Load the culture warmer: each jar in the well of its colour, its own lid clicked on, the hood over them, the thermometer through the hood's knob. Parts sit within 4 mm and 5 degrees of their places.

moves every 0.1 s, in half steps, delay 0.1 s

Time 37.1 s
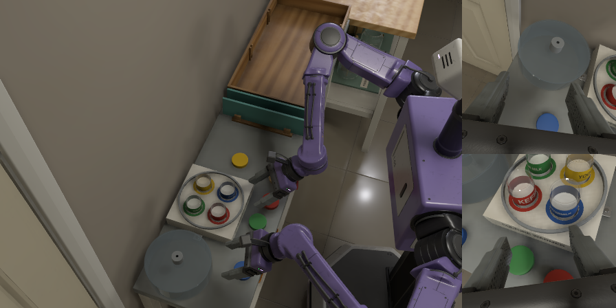C555 R521828443427568490486500599073e570751523 L498805380428568508510500599072e584754307

R596546533500524500500
R573536525500516500500
R544522516
hold
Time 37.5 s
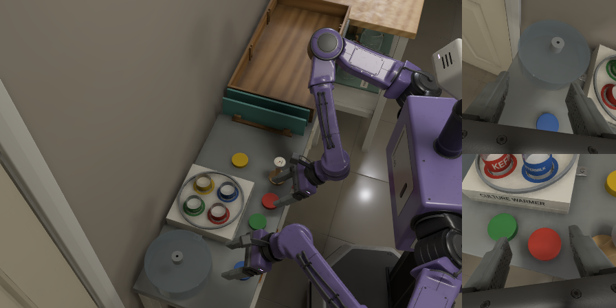C555 R536835448427568499499500600073e568752520 L498805380427568507510500599072e584754307

R508504503
R502502502502502498500
hold
R500500500
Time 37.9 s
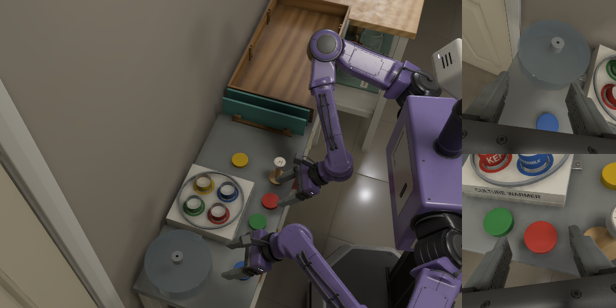C555 R537836449427568500500500600073e568753519 L498805380428568507510500599072e584754307

R500500500500500500500
R496506498
R488516499
R476530498
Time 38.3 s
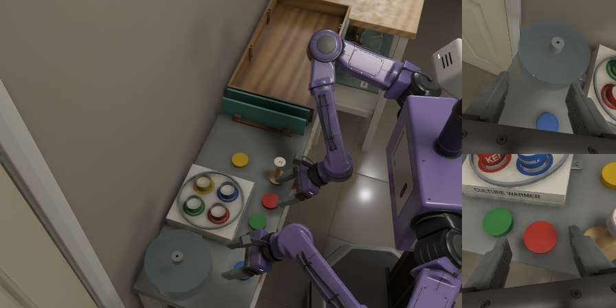C555 R537836449427568500500500600073e568753519 L498805380427568507510500599072e584754307

R464546500
R460552500
R464548500
R474534501
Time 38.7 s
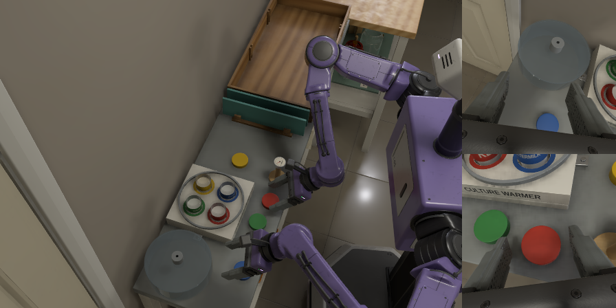C555 R531843449427568501500500600073e566757518 L498805380428568507510500599072e584754307

R486520501
hold
hold
hold
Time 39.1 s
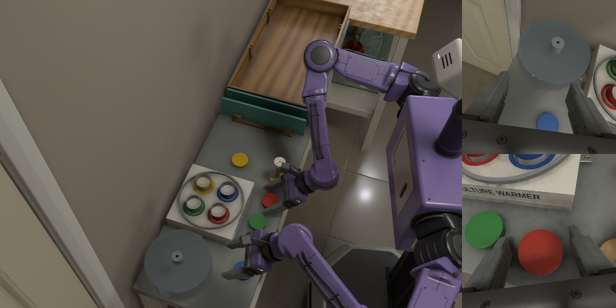C555 R529847449427568500500500600073e566761517 L498805380427568507510500599072e584754307

R500500500500500500460
R500500500500500500460
R500498500500500500460
R500498500500500500490
